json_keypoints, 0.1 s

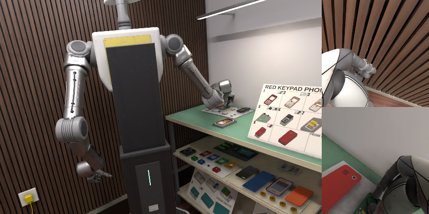R 403 -745 874, 18 5 -98, 56 -83 6, 4, tips 17 36 122, 18 64 124, 7 48 73, -11 45 64. L 169 249 623, 36 -66 -66, -63 -69 36, 104, tips 9 10 133, 25 -112 135, 6 -113 135, -11 -113 131. Base. Camera -1014 68 1319, 95 -18 -25, -22 -97 -11
{"right": {"points": [381.1, -751.6, 991.8, 396.3, -735.5, 873.2, 409.5, -755.0, 874.6], "thumb": [17.3, 36.3, 122.3], "index": [18.5, 64.4, 123.9], "middle": [7.0, 47.8, 72.8], "ring": [-10.8, 44.5, 64.3]}, "left": {"points": [125.5, 329.2, 701.4, 129.6, 206.7, 644.8, 207.5, 292.2, 600.8], "thumb": [8.8, 9.9, 133.1], "index": [24.9, -112.4, 134.9], "middle": [6.4, -112.6, 135.3], "ring": [-11.4, -113.3, 131.3]}, "base": [0.0, 0.0, 0.000]}

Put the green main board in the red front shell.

{"right": {"points": [379.4, -750.7, 996.5, 395.9, -736.2, 878.1, 407.1, -752.7, 879.4], "thumb": [17.3, 39.1, 121.4], "index": [18.7, 61.5, 122.8], "middle": [7.0, 47.9, 73.0], "ring": [-10.8, 44.6, 64.3]}, "left": {"points": [125.6, 329.2, 701.4, 129.7, 206.8, 644.7, 207.6, 292.2, 600.8], "middle": [6.5, -112.5, 135.3]}, "base": [0.1, -0.3, 0.000]}
